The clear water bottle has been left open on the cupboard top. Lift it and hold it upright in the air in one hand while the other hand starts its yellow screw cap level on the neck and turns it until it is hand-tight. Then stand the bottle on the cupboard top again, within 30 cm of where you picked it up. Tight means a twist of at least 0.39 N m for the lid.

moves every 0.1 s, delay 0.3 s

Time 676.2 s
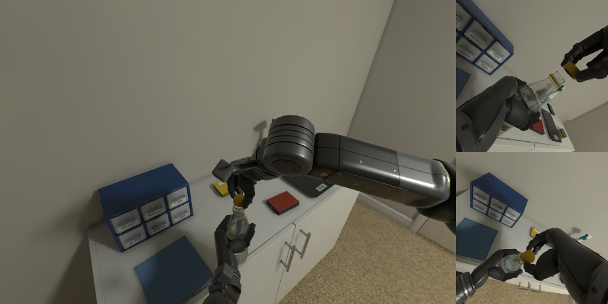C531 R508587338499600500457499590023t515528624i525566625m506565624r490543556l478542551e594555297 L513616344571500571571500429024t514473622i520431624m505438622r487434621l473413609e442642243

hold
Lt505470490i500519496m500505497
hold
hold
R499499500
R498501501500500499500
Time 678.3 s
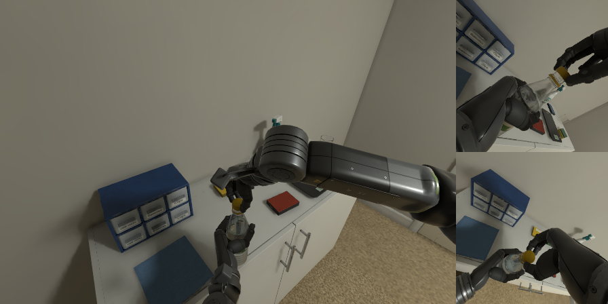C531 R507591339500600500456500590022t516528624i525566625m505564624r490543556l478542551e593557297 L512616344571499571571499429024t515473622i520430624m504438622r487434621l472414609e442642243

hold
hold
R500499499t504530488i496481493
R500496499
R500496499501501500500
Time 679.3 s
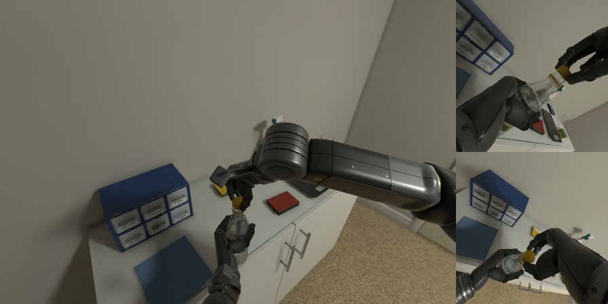C531 R507590339500600500457500590022t516528624i523567625m505565624r490543556l478542551e593557297 L513616344571500571571500429024t515473622i520430624m505438622r487434621l472414609e442642243

R500504499
R500504499
R499503499
hold
Rt502530488i498481494m501489496
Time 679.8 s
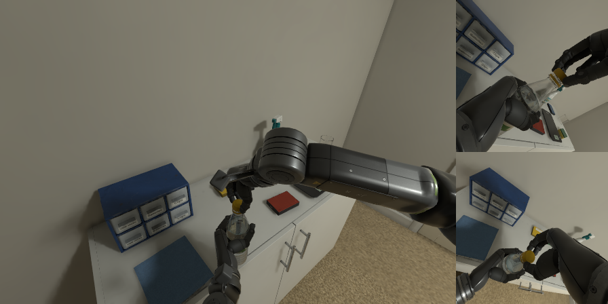C531 R507592339500600500457500590022t516528624i523567625m505565624r490543556l478542551e593558297 L513616344571500571571500429024t515473622i520430624m505438622r487434621l472414609e442642243

R500501499
hold
R500501499500501499500t503534485i496479492m500487495
R500501499500510499500t504538482i496476491m499484494
R500501499500523500500t504539481m499484493
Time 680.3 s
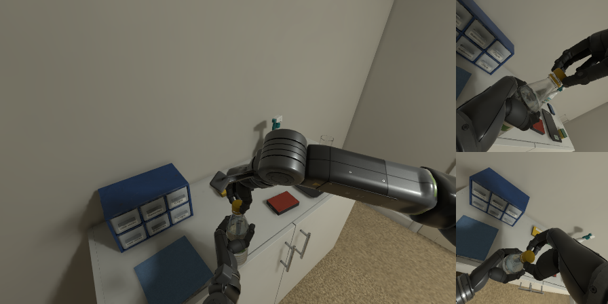C531 R507593339500600500457500590022t516528624i525566625m506565624r490543556l478542551e593558297 L512617344571500571571500429024t515473622i520430624m505438622r487434621l472414609e442642243

R499501498500539500500m500483493
R499501498500552500500
R498502498500559499500e450470514
R498502498500561499500e446451509
R499501499500562499500t510539481e443441502
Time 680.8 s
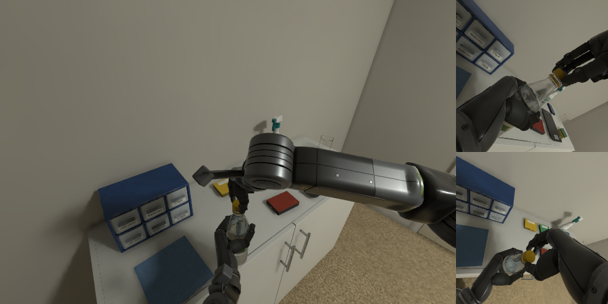C531 R507593339500600500499500600021t512529623i526566625m506565625r490543556l478542551e585555301 L512616344571500571571500429024t515473622i520430624m504438622r487434621l472414609e442642243

R500501499500562499500e443453498
R500501499500562499500t513539481i495477491m498482492
R500500499500561500500e454497501
R500502499500561500500e456499499
R500502499500561500500e458491494
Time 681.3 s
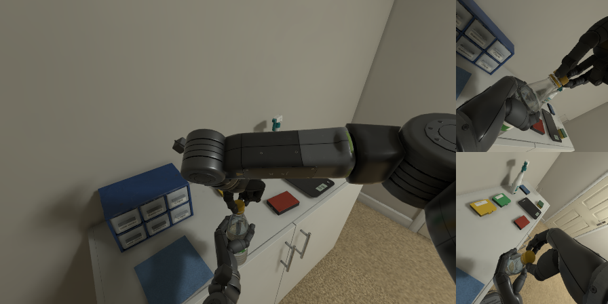C531 R507593339500600500583500556021t510529623i525565625m507565625r490543556l478542551e560535303 L513616344571499571571500429024t515473622i520430624m504438622r487434621l472414609e442642243

R500501499500561500500e459489492
R500501499500561500500e463492491
R500500500500561500500t511540480i495476490m500484493e469498492
R500500500501562500500e477503496
R500501501501561501500
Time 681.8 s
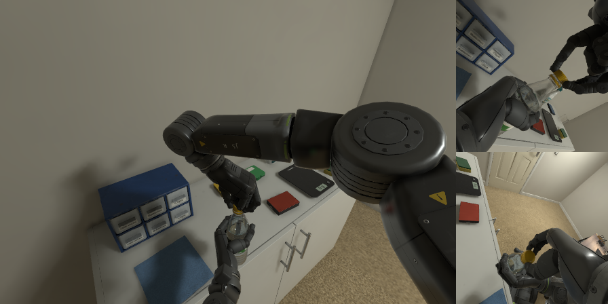C531 R507593339501600500596499471021t513528624i525566625m506564624r490543556l478542551e545533301 L513617344571500571571500429024t515473622i520430624m504438622r487434621l472413609e442641243

R501501501501561501500
R502502501501561501500t502541480m499487494e537518513
R503501500501559500500e551517513
R503501500500546501500t499540480e549516510
R502500500500531501500
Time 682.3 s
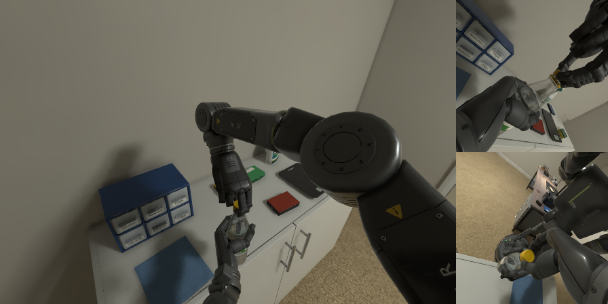C531 R506594339501600500518500402022t522528624i520567625m506562624r490543556l478542551e541537302 L513617344571500571571500429024t514473622i520430624m504438622r487434621l472413609e443642243

R501500499500515501500e519506502
Rt499540480 Lt506469490m500506497r501505499l501502500
hold
hold
L500498499
